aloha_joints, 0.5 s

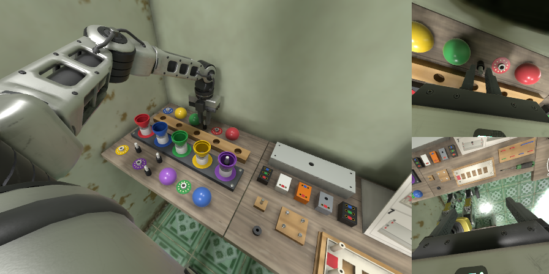R joints 13 124 20 121 -43 98 -143, 265 -305 1211, 0 0 -100, 0 -100 0, 110. L joints 92 39 -122 59 -72 65 -156, 551 340 864, 0 0 -100, 13 -99 0, 23. Torso joints 439. Base. Head 33 46. Camera 108 44 1314, 58 38 -72, 55 -84 0
[1.602, 0.673, -2.129, 1.033, -1.248, 1.131, -2.731, 0.21, 0.224, 2.169, 0.356, 2.112, -0.753, 1.707, -2.498, 1.00, 0.439, 0.000, 0.000, 0.000, 0.578, 0.798]

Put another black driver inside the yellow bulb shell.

[1.616, 0.682, -2.129, 1.048, -1.251, 1.139, -2.725, 0.07, 0.225, 2.169, 0.356, 2.113, -0.754, 1.707, -2.498, 1.00, 0.439, 0.000, 0.000, 0.000, 0.577, 0.798]
